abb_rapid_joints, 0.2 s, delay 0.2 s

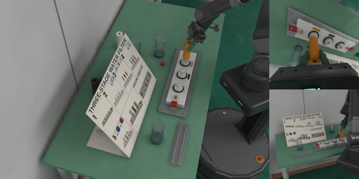R joints 52 22 114 26 31 -60, 283 -298 166, 35 -8 -93, 23 97 0, 37. Torso joints 509. Base. Camera 988 610 1248, -25 -56 -79, -91 41 -1
MoveAbsJ [52.0,21.8,113.7,26.4,30.5,-59.9], vmax, fine, tool0;
g_MoveTo 36.5;
Set_torso [508.9];
Set_base [0.0,0.0,0.0];

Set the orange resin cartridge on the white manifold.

MoveAbsJ [51.6,21.7,113.8,26.4,30.3,-59.5], vmax, fine, tool0;
g_MoveTo 0.7;
